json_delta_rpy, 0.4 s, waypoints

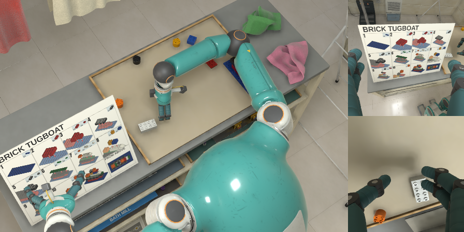R 435 -74 76, -1 1 -100, -86 51 1, 46, tips 0 -32 145, 12 31 146, -12 31 146. L 328 426 380, 72 -37 -58, -38 -92 11, 126, tips 0 75 145, 12 -74 147, -12 -74 147. Base. Camera -225 591 1720, 32 -36 -87, -68 -73 5

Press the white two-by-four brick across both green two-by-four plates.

{"right": {"position": {"x": 3.5, "y": 64.8, "z": -12.0}, "rotation": {"roll": 0.0, "pitch": -0.4, "yaw": 11.1}, "thumb": {"thumb_x": 0.0, "thumb_y": 0.3, "thumb_z": 0.1}, "index": {"index_x": 0.0, "index_y": -0.1, "index_z": -0.1}, "middle": {"middle_x": 0.0, "middle_y": 0.2, "middle_z": 0.0}}, "left": {"position": {"x": -0.1, "y": 0.3, "z": -0.2}, "rotation": {"roll": -0.1, "pitch": 0.0, "yaw": 0.0}}, "base": {"forward": 0.1, "left": -0.1, "turn_left": 0.0}}
